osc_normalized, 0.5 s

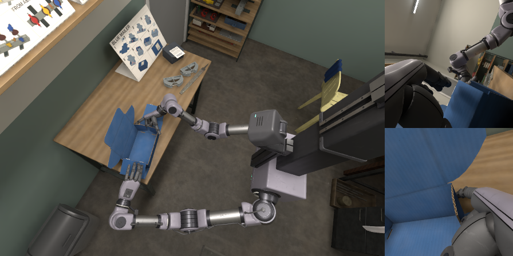R 700 -47 878, -12 80 -58, 96 -5 -26, 96, tips 26 -32 114, 29 136 105, 5 40 64, -11 38 58, -27 36 54. L 671 210 915, 35 -79 -51, 36 61 -70, 96, tips 15 12 123, 26 -102 126, 5 -106 125, -16 -106 122, -39 -99 105. Base. Camera 429 355 1940, 3 -43 -90, -96 -27 10

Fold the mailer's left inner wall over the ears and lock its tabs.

[0.000, 0.000, 0.000, 0.000, 0.000, 0.000, -1.00, 0.000, 0.000, 0.000, 0.000, 0.000, 0.000, 0.000, 0.000, 0.000, 0.000, 0.000, 0.000, 0.000, 0.000, 0.000, 0.006, -0.141, -0.043, -0.059, -0.007, -0.034, -1.00, 0.000, 0.000, 0.000, 0.000, 0.000, 0.000, 0.000, 0.000, 0.000, 0.000, 0.000, 0.000, 0.000, 0.000, 0.000, 0.000, 0.000, 0.000]
